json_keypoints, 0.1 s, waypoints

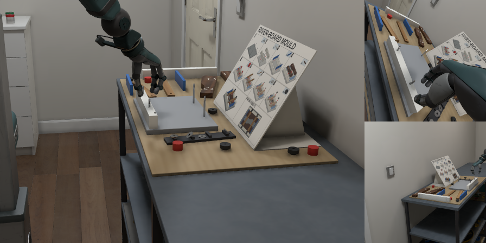R 351 -443 996, 0 0 -100, 53 -85 0, 33, tips 15 23 125, 21 71 125, 4 71 125. Base. Camera -1050 -241 1405, 92 -20 -34, -21 -98 2
{"arm": {"points": [350.4, -442.6, 1115.7, 336.7, -420.6, 995.6, 364.4, -465.4, 995.8], "thumb": [15.1, 23.0, 124.7], "index": [21.2, 70.6, 125.3], "middle": [4.1, 70.7, 124.9]}, "base": [0.0, 0.0, 0.000]}

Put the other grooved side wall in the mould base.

{"arm": {"points": [350.4, -442.6, 1115.7, 336.0, -419.6, 995.6, 365.0, -466.5, 995.8], "thumb": [15.1, 18.5, 125.2], "index": [20.7, 76.6, 126.8], "middle": [4.1, 65.7, 122.9]}, "base": [-0.4, 0.0, 0.000]}
